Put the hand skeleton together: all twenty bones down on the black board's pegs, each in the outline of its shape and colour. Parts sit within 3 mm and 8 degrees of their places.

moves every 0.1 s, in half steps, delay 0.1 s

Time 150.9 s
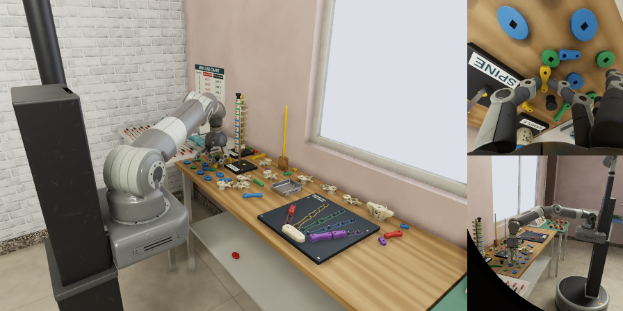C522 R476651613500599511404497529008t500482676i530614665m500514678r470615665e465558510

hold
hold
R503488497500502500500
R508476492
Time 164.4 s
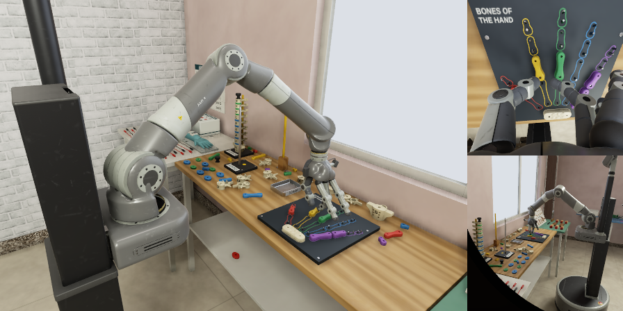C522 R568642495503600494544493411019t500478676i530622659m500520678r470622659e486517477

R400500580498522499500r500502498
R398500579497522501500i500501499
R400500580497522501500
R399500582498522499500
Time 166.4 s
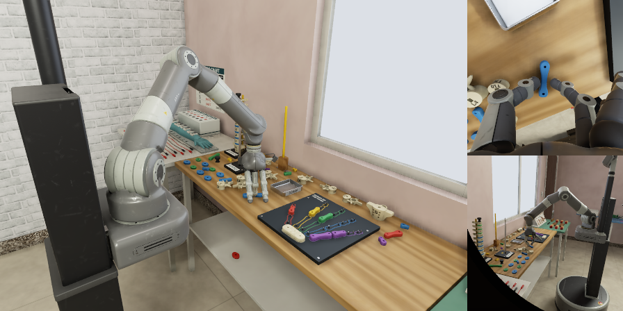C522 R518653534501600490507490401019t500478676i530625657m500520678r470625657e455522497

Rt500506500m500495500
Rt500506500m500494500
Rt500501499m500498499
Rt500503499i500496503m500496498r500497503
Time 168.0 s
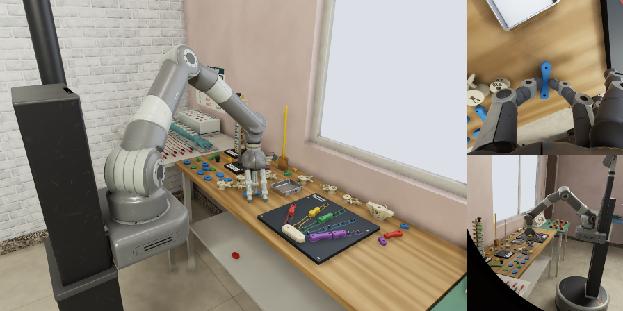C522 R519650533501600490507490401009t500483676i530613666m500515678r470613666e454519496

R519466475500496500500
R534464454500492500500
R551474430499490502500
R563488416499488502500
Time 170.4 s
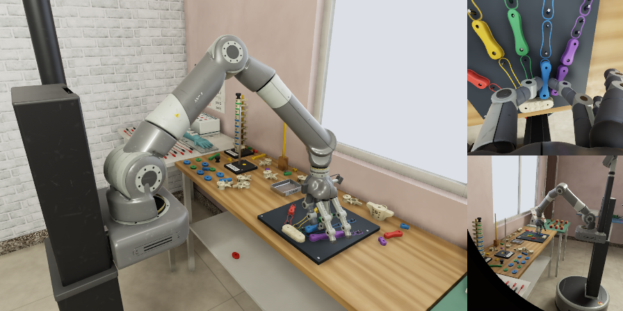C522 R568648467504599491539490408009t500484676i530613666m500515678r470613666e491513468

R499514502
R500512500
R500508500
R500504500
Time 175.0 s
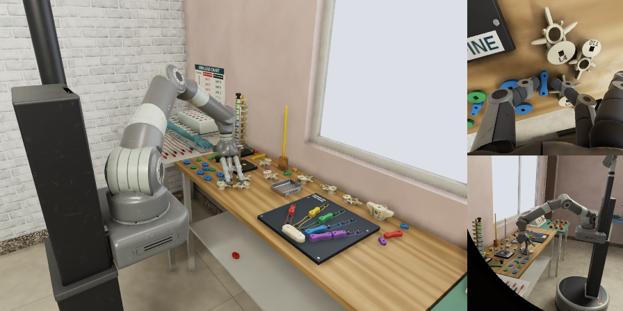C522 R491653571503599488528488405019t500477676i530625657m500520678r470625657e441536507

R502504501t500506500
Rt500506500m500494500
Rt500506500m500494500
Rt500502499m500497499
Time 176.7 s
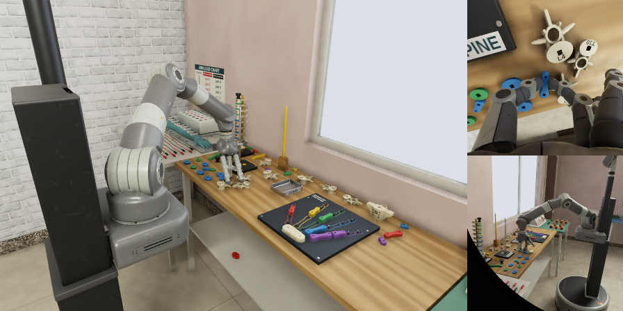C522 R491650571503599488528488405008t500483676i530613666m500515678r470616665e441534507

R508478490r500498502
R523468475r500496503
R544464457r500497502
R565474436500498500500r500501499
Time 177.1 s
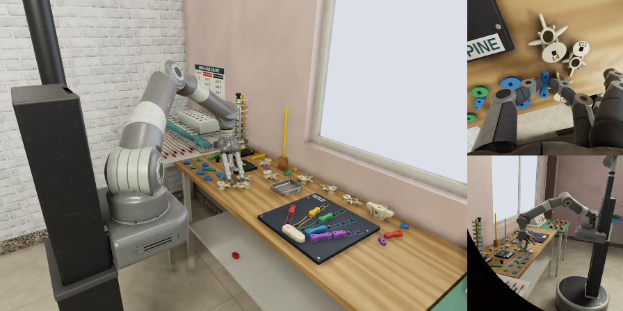C522 R495645568503599489528488405008t500483676i530612666m500515678r470614666e442528503

R582490417500496500500r500499500
R591498410497496501500
R594498409
R592498408500496500500
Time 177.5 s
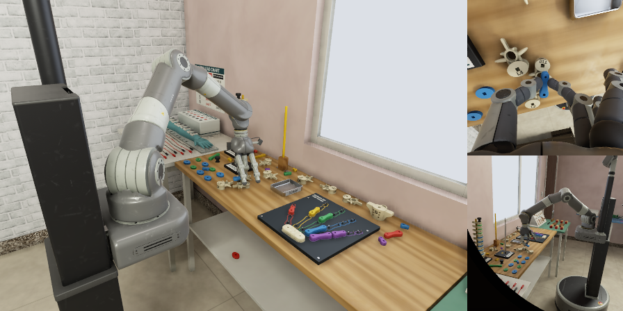C522 R513643550503599488530488405008t500483676i530612666m500515678r470613666e452522498

R590500407
R592500408500498500500
R591500410498496499500
R591498410
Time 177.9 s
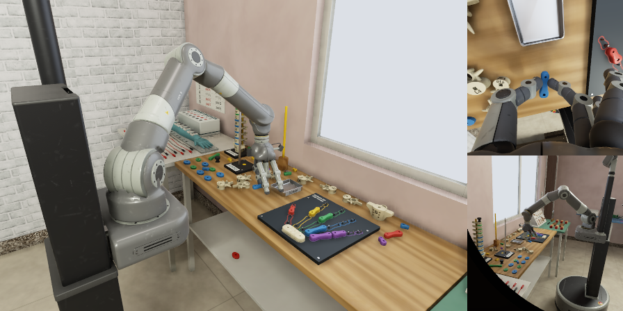C522 R533643530503599489533488406008t500483676i530612666m500515678r470613666e464518492

R590498408500496500500
R592500408
R592500408498498499500
R591500410498496499500
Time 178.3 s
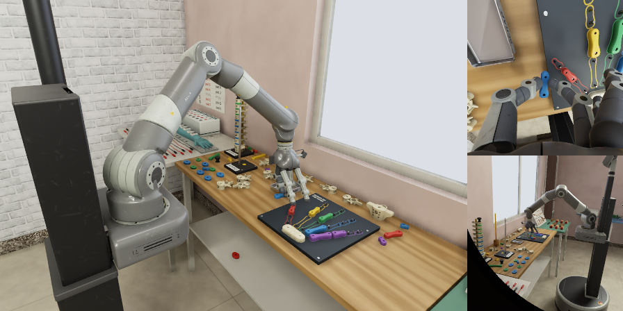C522 R553643510503599489535488407008t500483676i530612666m500515678r470613666e477518485

R591500410
R591500410501496498500
R589500411
R582500417500498500500
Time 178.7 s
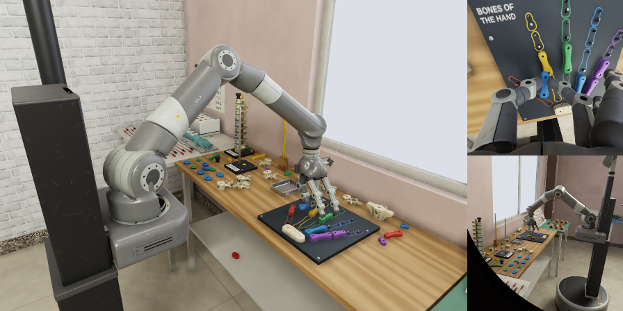C522 R573643490504599489538488408008t500483676i530612666m500515678r470613666e491521477

R571502428500498500500
R552508448
R532514470499498497500
R514518486
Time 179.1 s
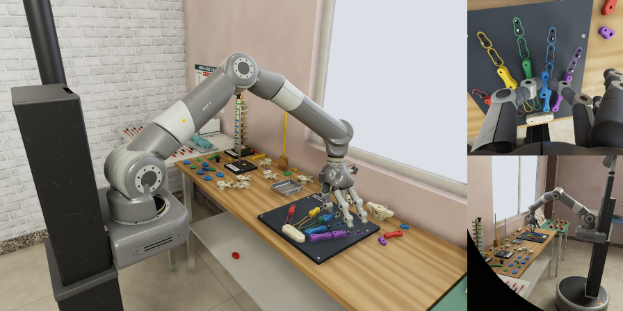C522 R586644477503599489539488409008t500483676i530613666m500515678r470613666e499525472

R503516497
hold
hold
hold
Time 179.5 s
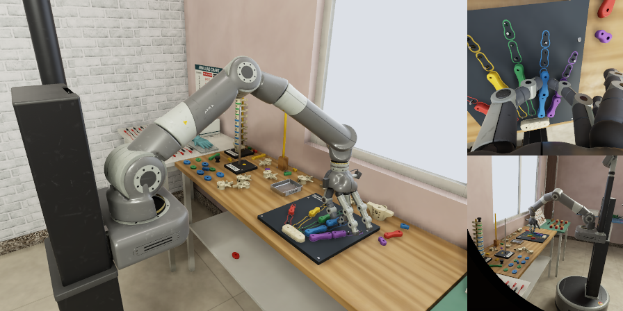C522 R588647475504599488540488409008t500483676i530613666m500515678r470613666e501527472

R498504499
R498508499503500499500
R497512501
R500512500
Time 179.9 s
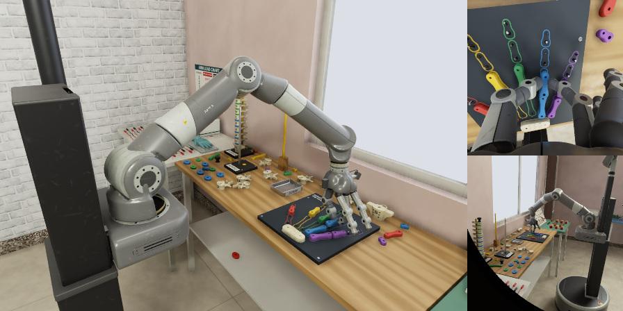C522 R588648475505599489540488409008t500483676i530613666m500515678r470613666e501527472

R500514500
R500510500
R500504500
hold
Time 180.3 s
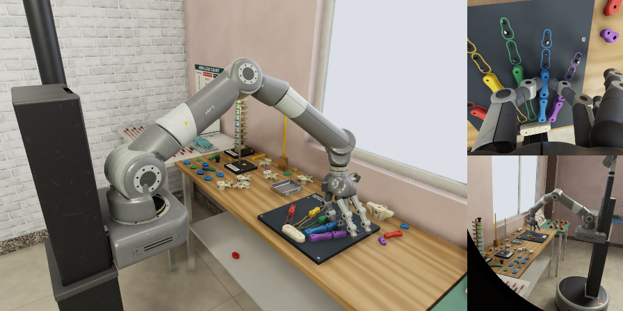C522 R588650475505599489540488409008t500483676i530613666m500515678r470613666e502528472

hold
Rt500501499m500498499
Rt500499500m500499500
R500498500t500498500m500502500
R500494500t500497500m500503500
R503486499499496502500t500496500m500504500
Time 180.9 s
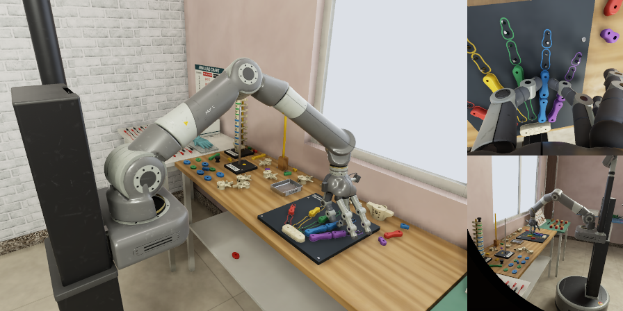C522 R588650475505599489540488409011t500482676i530613666m500516678r470613666e502528472

R506478496499490502500t500497500i500503498r500503498
R523470486500474500500t500496500i500508495m500504500r500507495
R541464474502456501500i500509493r500509493
R564474461504436502500i500508494r500508494
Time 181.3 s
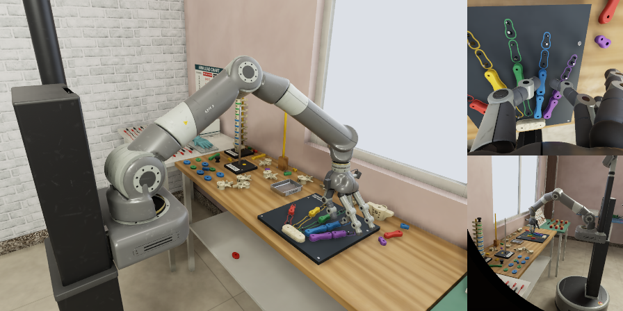C522 R591645473506599490553488416019t500478676i530618663m500520678r470617663e504525467

R579490455503422503500i500505496r500506495
R586502449503416503500i500503497
R586506449503416503500i500501499
R576518453503424503500i500501499
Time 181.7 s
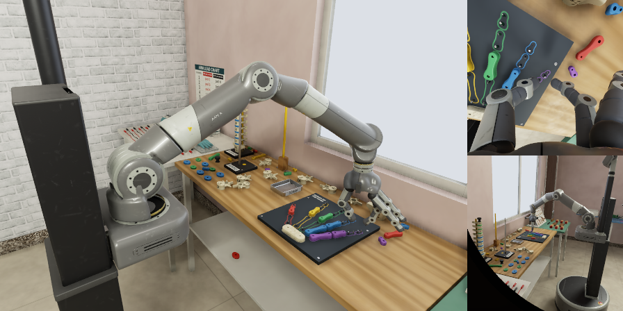C522 R608643463507600496591492459022t500476676i530623659m500521678r470624657e517533451

R563532463501436503500i500504496
R540534477500456500500
R520526489501476498500i500503497
R508514497i500504496
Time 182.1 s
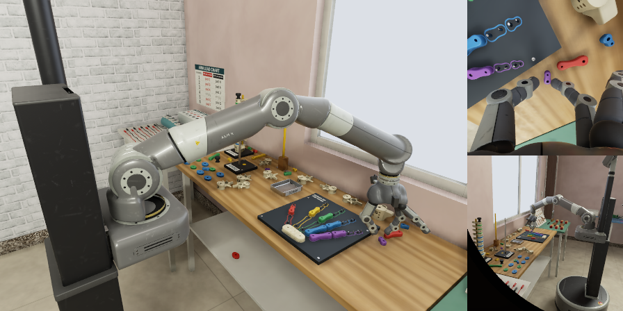C522 R620649456506600500600494500022t500476676i530622659m500521678r470624657e524545443

Ri500503497
R499500502500500500500i500504496
Ri500503497
Ri500503497
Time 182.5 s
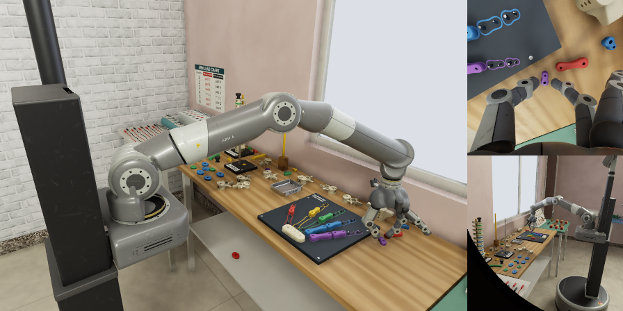C522 R620650456506600500600494502022t500476676i530622660m500521678r470624657e525545443

R500502500
R502510501
R502520501500502500500
R500522500i500503497
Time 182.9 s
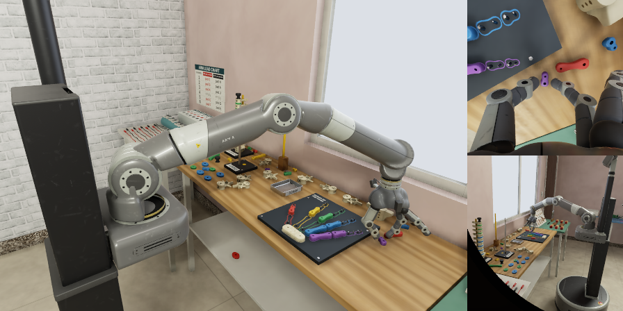C522 R621652456506600500600494502022t500476676i530621660m500521678r470624657e525547443

R500516500t500505500i500504497m500495500
R500510500
Rt500505500m500495500
Rt500505500m500494500
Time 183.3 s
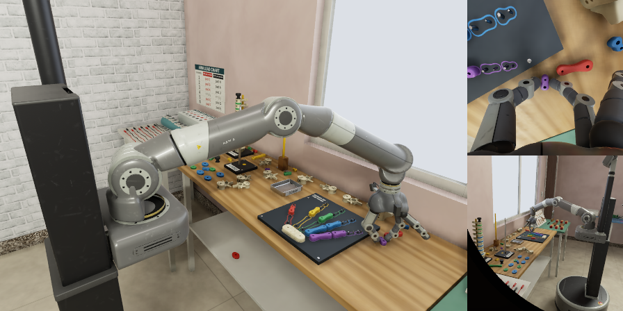C522 R621654456506600500600494501013t500480676i530624658m500517678r470624657e526548443

Rt500505500m500495500
Rt500505500m500494500
Rt500502499i500499501m500496498r500499501
Ri500495504r500495504
Ri500494505r500494505
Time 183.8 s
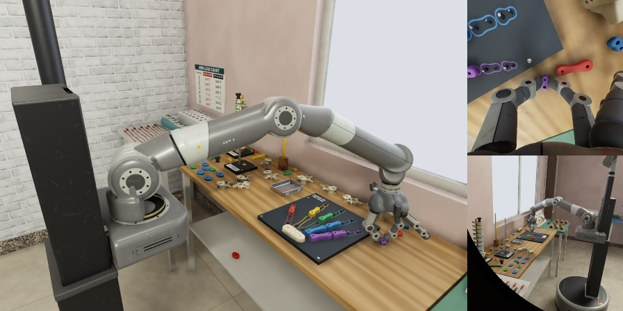C522 R621654456506600500600494501009t500482676i530623658m500514678r470623658e526548443

R500500500i500494505r500493505
R500494500i500494505r500495504
R500486500i500495504r500495504
R498480499
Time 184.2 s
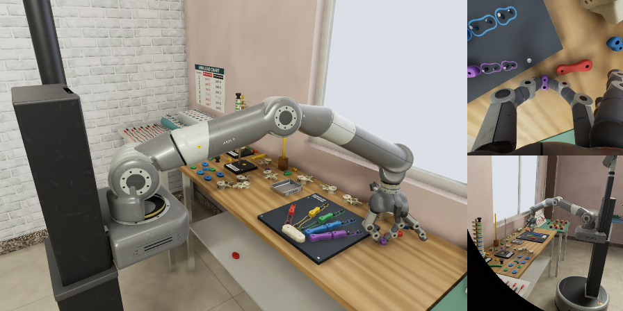C522 R621653456506600500600494501009t500482676i530617664m500514678r470616663e526548443

R498486499
hold
hold
R498492499500504500500
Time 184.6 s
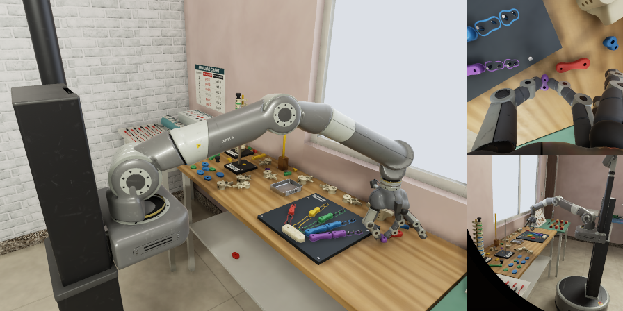C522 R621651456506600500600494501009t500482676i530615665m500514678r470614666e525546443

R494482498500510500500
R482474492500528500500
R465476485500550500500
R451484488500572500500
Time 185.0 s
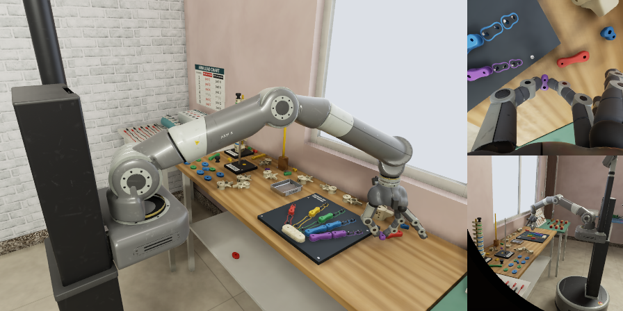C522 R617647454506600499598494480009t500482676i530615665m500514678r470614666e522539445

R441494495500586500500
R440500508500592500500
R443500522499594502500
R451498534499590502500
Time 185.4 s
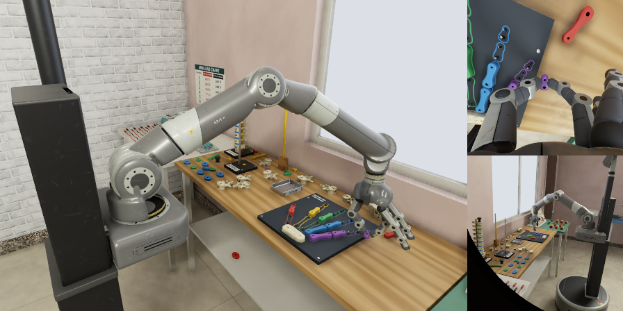C522 R604646456504600495563494422009t500482676i530614665m500514678r470614666e514530454

R462500540500580500500
R475504535500558500500
R486506522499536502500
R494506510499518502500
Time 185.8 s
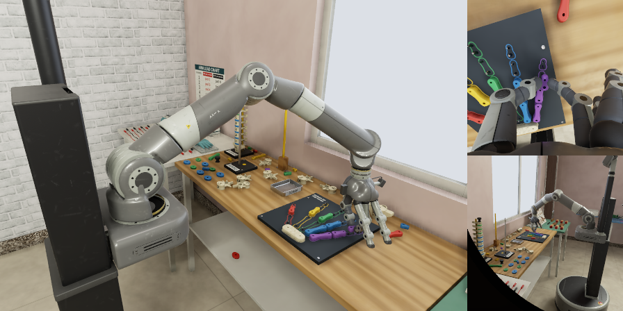C522 R598646463501600494521494402009t500482676i530614665m500514678r470614666e509531463

R498506504
hold
hold
hold
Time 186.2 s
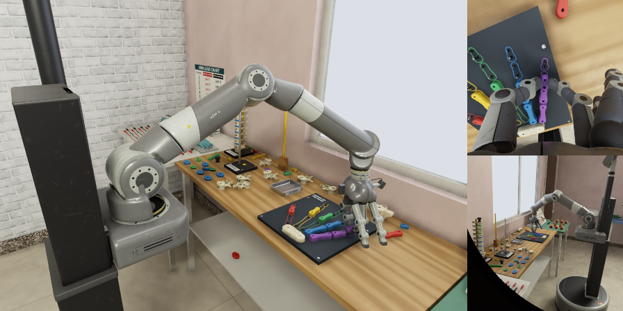C522 R597647463501600494519494402009t500482676i530614665m500514678r470614666e510531464

hold
R500502500
R498506499
R498512499
R500514500
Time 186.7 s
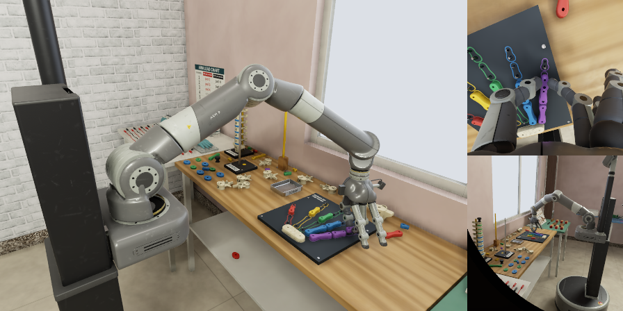C522 R597648463501600494519494402009t500482676i530614665m500514678r470614666e510532464

R500512500
R500510500
hold
hold
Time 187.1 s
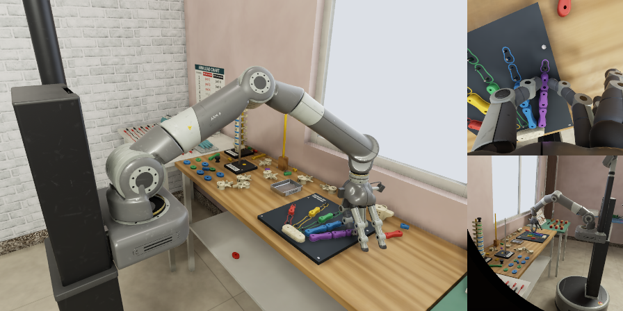C522 R597650463501600494519494402009t500482676i530614665m500514678r470614666e510533464

hold
Rm500498500
R500498500t500500501m500499500
Rt500498500m500501500
R500496500t500497500m500503500
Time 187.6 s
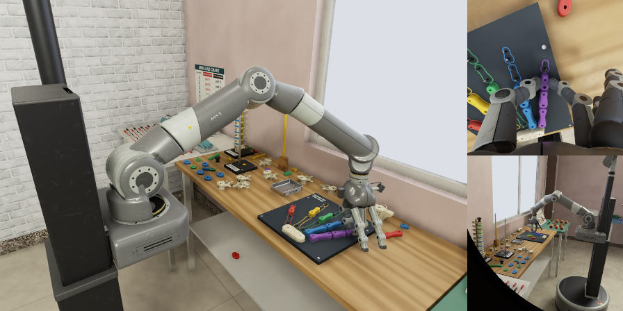C522 R597650463501600494519494402010t500482676i530614665m500515679r470614666e510533464

R504490502t500496499m500504499
R511486500503500499500t500501500i500501500m500500499r500501500
R537482500505498493500t500498500i500505496m500504500r500506496
R565482501506496490500t500498500i500507494r500507494
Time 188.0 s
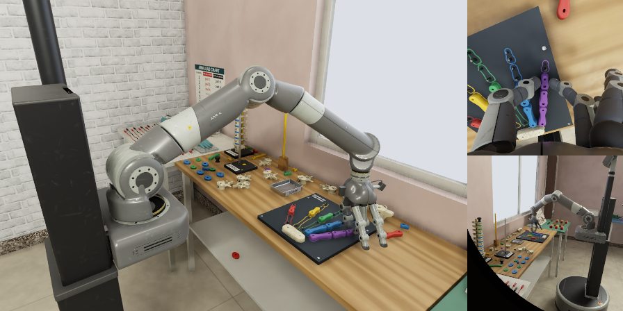C522 R599648463502600495519495402014t500480676i530615665m500517678r470615665e511533462

R597488501507496488500i500507494r500507494
R618498501509496484500i500506495
R615510500510496482500
R595518500509496484500i500502498r500505496
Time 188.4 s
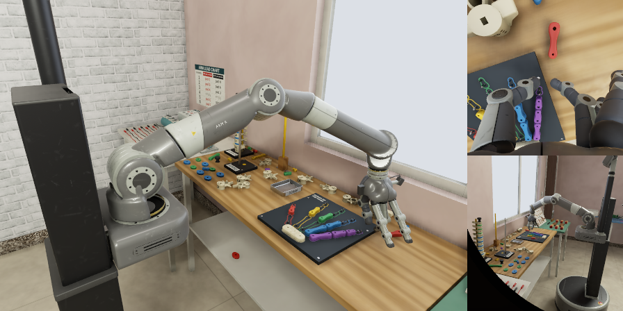C522 R621646464512599500522498402020t500477676i530623658m500521678r470620661e521547455

R562518502506496490500r500505496
R534516501505498493500r500503497
hold
R504502500r500501499
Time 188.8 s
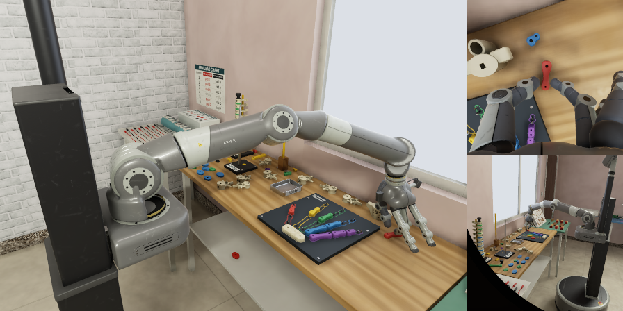C522 R633650464517598505524500403020t500477676i530624657m500521678r470623658e526557450

Rr500503497
R500500500
R500500500
R502508501
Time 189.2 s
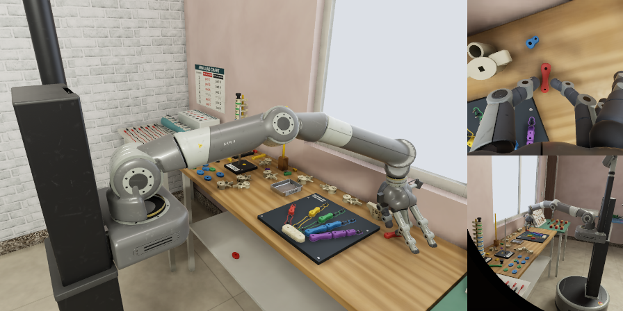C522 R634650464518598505524500403020t500477676i530624657m500521678r470622659e526557450

R503518499r500504496
R503520499
R500516500t500504500m500495500r500503497
R500510500t500505500
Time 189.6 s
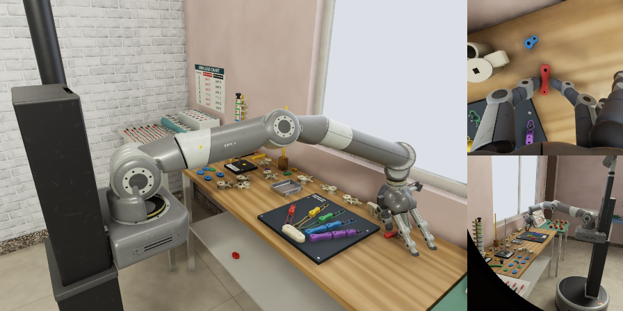C522 R634653464518598505524500403020t500477676i530624657m500521678r470622659e527560450

R500504500t500505500m500495500
Rt500505500m500494500r500503497
Rt500505500m500494500
Rt500501500m500498499
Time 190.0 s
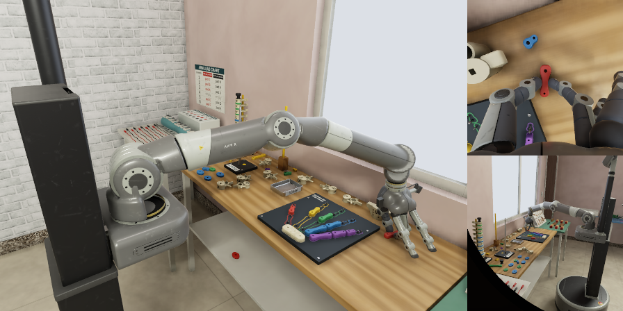C522 R634654464518598505524500403010t500482676i530624657m500515679r470621660e527560450

Rt500502499i500497503m500496498r500501499
Ri500494505r500499500
Rt500504499i500493506m500494498r500499501
R500498500i500493505
